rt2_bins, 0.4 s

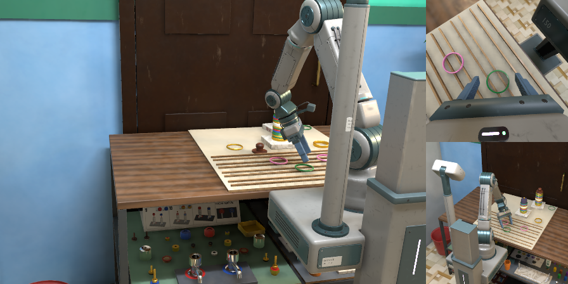R 403 -1 70, -24 -44 -87, -87 49 -1, 80. Base. Camera -997 682 599, 92 -23 -31, -23 -97 3

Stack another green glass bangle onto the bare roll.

0 128 128 124 128 128 128 69 128 128 128
